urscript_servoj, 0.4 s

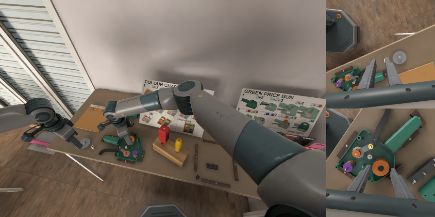R joints 74 -12 -109 68 -102 74 -23, 535 175 49, 3 -7 -100, 95 31 0, 58. L joints 71 71 -93 122 74 -76 21, 456 400 150, 0 0 -100, 52 85 0, 26. Torso joints 901. Base. Camera 134 0 763, 65 -4 -76, -6 -100 0
servoj([1.2883, -0.2127, -1.9075, 1.1901, -1.7772, 1.2887, -0.3978]) # right
rq_move(139) # right
servoj([1.2444, 1.2459, -1.6151, 2.1266, 1.2848, -1.3282, 0.3721]) # left
rq_move(203) # left
set_torso([0.901])
set_base([0.000, 0.000, 0.0000])

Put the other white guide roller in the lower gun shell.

servoj([1.4000, -0.0754, -1.8159, 1.4002, -1.7110, 1.3769, -0.0438]) # right
rq_move(195) # right
servoj([1.2516, 1.2350, -1.6101, 2.1143, 1.2941, -1.3364, 0.3683]) # left
set_base([0.000, 0.000, -0.0001])
